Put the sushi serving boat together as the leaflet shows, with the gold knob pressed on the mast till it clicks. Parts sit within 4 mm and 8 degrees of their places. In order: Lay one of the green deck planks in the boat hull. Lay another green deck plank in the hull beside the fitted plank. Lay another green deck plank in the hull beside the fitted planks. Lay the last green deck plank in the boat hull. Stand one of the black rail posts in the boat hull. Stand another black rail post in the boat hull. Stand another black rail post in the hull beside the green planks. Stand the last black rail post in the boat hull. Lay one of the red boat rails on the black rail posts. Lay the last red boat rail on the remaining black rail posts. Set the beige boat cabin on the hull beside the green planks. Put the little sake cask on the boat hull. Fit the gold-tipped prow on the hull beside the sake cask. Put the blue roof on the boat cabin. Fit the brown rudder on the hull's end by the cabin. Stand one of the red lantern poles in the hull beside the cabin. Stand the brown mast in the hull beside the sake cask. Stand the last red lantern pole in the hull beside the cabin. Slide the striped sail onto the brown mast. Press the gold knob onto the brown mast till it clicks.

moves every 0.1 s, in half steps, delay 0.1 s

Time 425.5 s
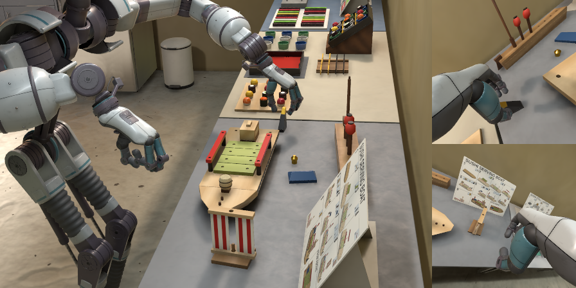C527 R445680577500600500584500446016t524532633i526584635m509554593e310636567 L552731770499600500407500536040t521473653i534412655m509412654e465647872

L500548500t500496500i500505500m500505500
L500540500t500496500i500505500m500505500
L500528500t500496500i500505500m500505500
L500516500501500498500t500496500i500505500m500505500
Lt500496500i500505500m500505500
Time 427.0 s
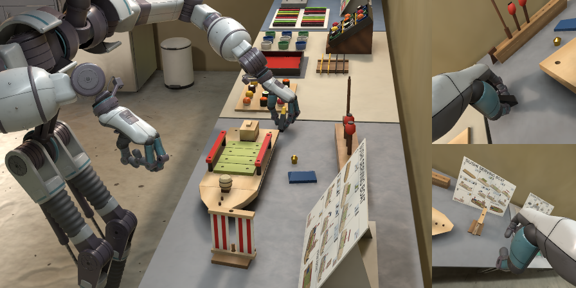C527 R445680577500600500584500446016t524532633i526584635m509554593e310636567 L552742770500600500407500536015t521461653i533426655m509426654e467651871

L500486500500502500500
L500472500500506500500
L500456500500514500500
L498448496500522500500
L495434489500530500500
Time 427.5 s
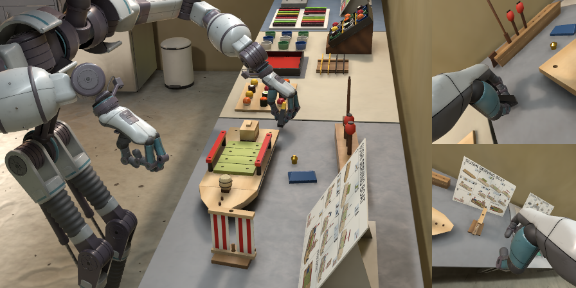C527 R445680577500600500584500446016t524532633i526584635m509554593e310636567 L552736770500600500409500542015t521461653i533426655m508426654e465650872

L493426482499536502500
L489424475499538502500
L484428464499540502500
L481436451500540500500
L477444443502540501500
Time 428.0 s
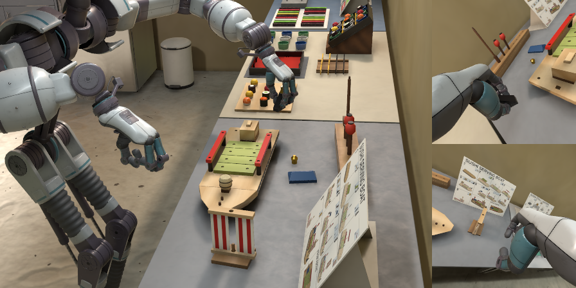C527 R445680577500600500584500446016t524532633i526584635m509554593e310636567 L549718764501600500428501569015t521461653i533426655m508426654e464645873

L476454435500538503500e531498478
L474464431499538502500e536500472
L471474427499540502500e541502468
L468480425499540502500
L468488422500538503500
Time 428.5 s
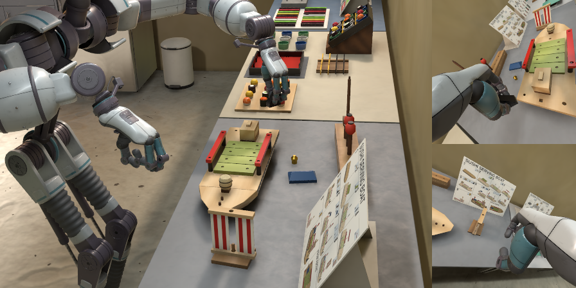C527 R445680577500600500584500446016t524532633i526584635m509554593e310636567 L542708746501600500456500590015t521461653i533426655m508426654e472644867

L468492422502538501500
L468498422500538500500
L468500422499540502500
L468500422499540502500e549516439
L469500423499538502500e548512438
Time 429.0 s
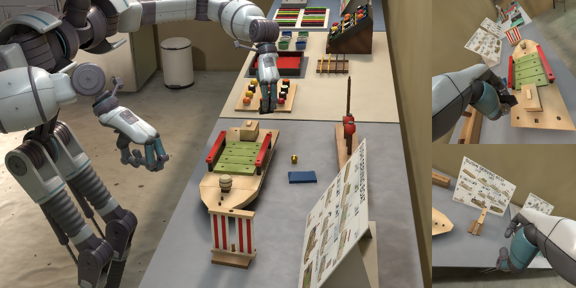C527 R445680577500600500584500446016t524532633i526584635m509554593e310637567 L533706726500600500490500600015t521461653i533426655m508426654e484649855

L468500425500538500500e547512435
L467502424500538500500e548516431
L468500422500538500500e546516427
L468498422500538500500e545516421
L469498423500538500500e543514417
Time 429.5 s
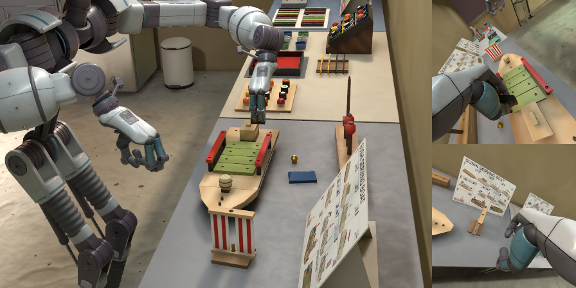C527 R445680577500600500584500446016t524532633i526584635m509554593e310636567 L525706706500600500525500597015t521461653i533426655m508426654e496653838

L467500424500538500500e540514415
L468498422500538500500e538512411
L467500424502540501500e536512407
L468502422502540501500e532512405
L469498423500538500500e527508406
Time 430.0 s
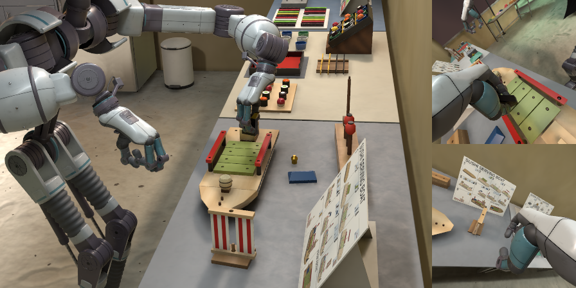C527 R445680577500600500584500446016t524532633i526584635m509554593e310636567 L517706687500600500557500582015t521461653i533426655m508426654e507656815

L469500423500538500500e523508401
L467498424500538500500e520506398
L467500424500538500500e515504395
L468500422500538500500e512502392
L468498422500538500500t501478493i499512496m500510495e506500390
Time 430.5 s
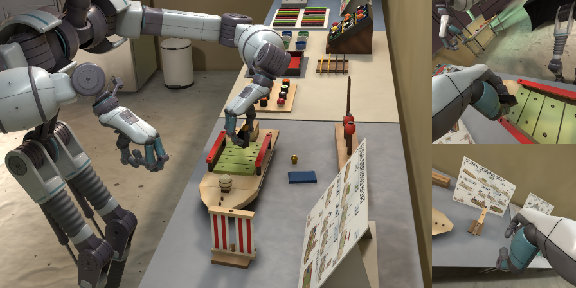C527 R445680577500600500584500446016t524532633i526584635m509554593e310636567 L509706667499600500582501558015t521461653i533426655m508426654e512658789

L467502424500538500500e503500388
L468500422501538498500e497496389
L467506424501538498500e491498387
L467506424501540498500e484496387
L468508425498540499500e479494386
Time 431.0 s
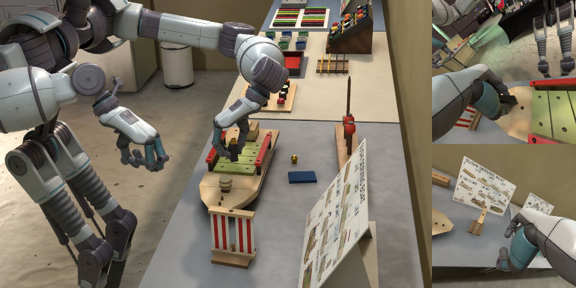C527 R445680577500600500584500446016t524532633i526584635m509554593e310636567 L500707646499600500596501526015t521461653i534427654m509426654e512658760

L468514425500538500500e474496387
L470520426501538498500e468496388
L470530429500538497500e462498393
L472538437500536497500e459500401
L480544453500532497500e465494420
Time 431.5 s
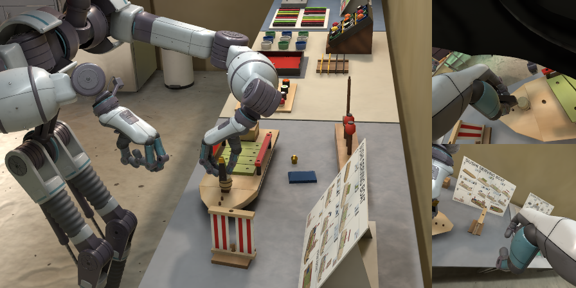C527 R445680577500600500584500446016t524532633i526584635m509554593e310636567 L493712627499600500600501491015t521461653i534427654m509426654e505658731

L487548471500528497500e474488441
L497540488500518497500e485492467
L500528497500508500500e491502486
L502518501500504500500
L500510500
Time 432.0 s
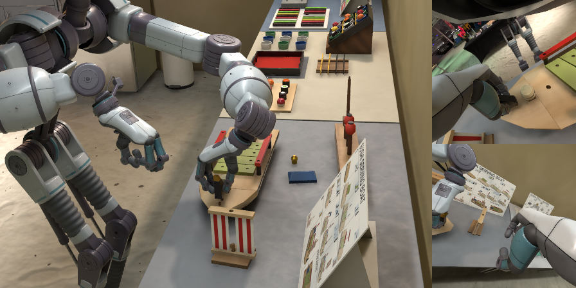C527 R445680577500600500584500446016t524532633i526584635m509554593e310636567 L490722622499600500597501474015t521461653i534427654m509426654e498657718

hold
hold
L500500500
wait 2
L500502500499498502500
L501506498498496503500t503478493m499511495
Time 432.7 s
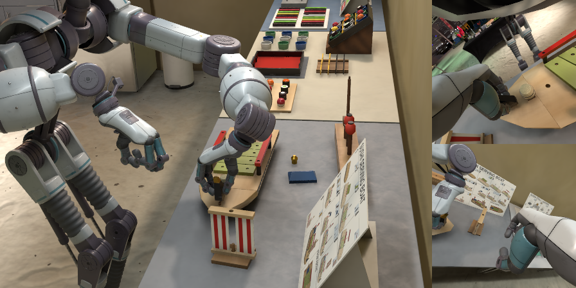C527 R445680577500600500584500446016t524532633i526584635m509554593e310636567 L490723622499600500596501473015t521461653i534427654m509426654e498657717

L501510498499496504500
L501512498
L500512500500498500500
L500512500
L500512500
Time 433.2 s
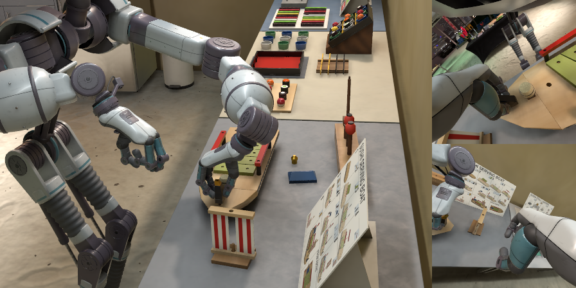C527 R445680577500600500584500446016t524532633i526584635m509554593e310636567 L490725621497600499597503476015t521462653i534427654m509426654e497659717

L498512499
L498512499
L500510500
L500500500
hold
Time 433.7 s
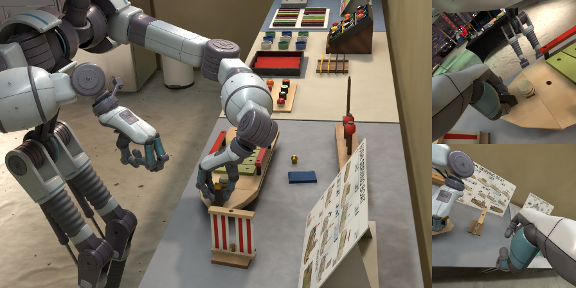C527 R445680577500600500584500446016t524532633i526584635m509554593e310636567 L490728621497600499597502476015t521462653i534427654m509426654e497661717

hold
hold
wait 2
Lt503479493i498511496
Lt501490497i499505498m499505498
Lt499500500i500499500m500500501
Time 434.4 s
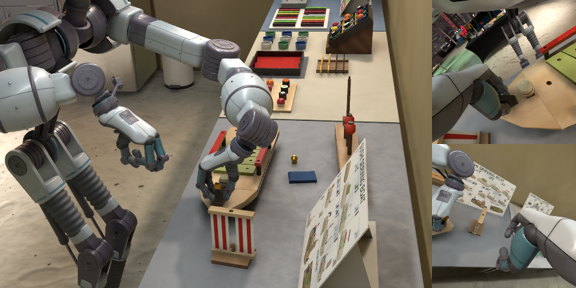C527 R445680577500600500584500446016t524532633i526584635m509554593e310636567 L490728621497600499597502476015t522462653i534427654m509426654e497661717

Lt500501500m500499500
hold
Li500499500m500499499
L500500500t500501500i500498500m500498500
Lt500505500i500494500m500494500
Lt500509500i500490500m500491500
Lt500506500i500492500m500493500
Lt500501500
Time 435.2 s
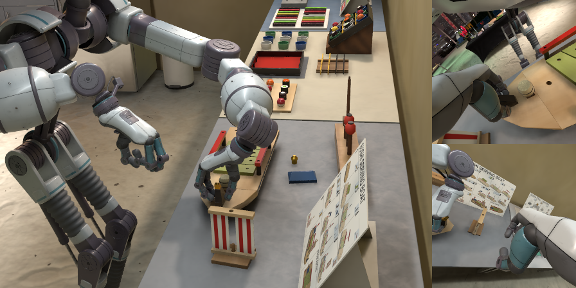C527 R445680577500600500584500446016t524532633i526584635m509554593e310636567 L490728621497600499597502476029t521469653i534419655m509418654e497661717

hold
hold
Lt500499500
hold
L500498500
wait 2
L500498500
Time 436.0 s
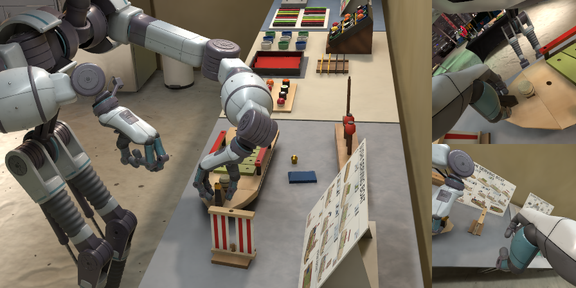C527 R445680577500600500584500446016t524532633i526584635m509554593e310636567 L490727621497600499597502476034t521469653i534415655m509415654e497661717

L500494500
L502484501
L502470501
L500456500
L500442500e510468503
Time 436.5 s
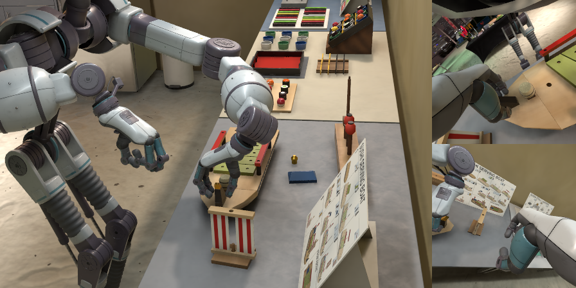C527 R445680577500600500584500446016t524532633i526584635m509554593e310636567 L490724622497600499597502476034t521469653i534415655m509415654e498659718

L500430500e513442502
L502428501e513436502
L500434500e507450500
L499452502e504472501
L501462498
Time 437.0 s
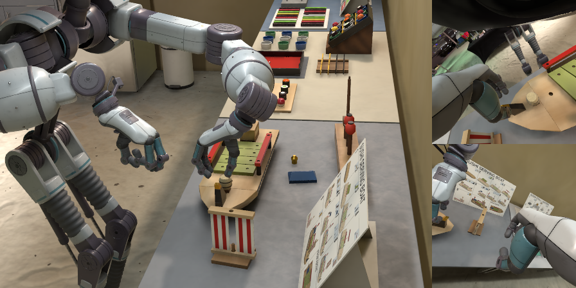C527 R445680577500600500584500446016t524532633i526584635m509554593e310636567 L490708622498600499597502476034t521469653i534415655m509415654e501647719

L501478498
L500492500
hold
hold
hold
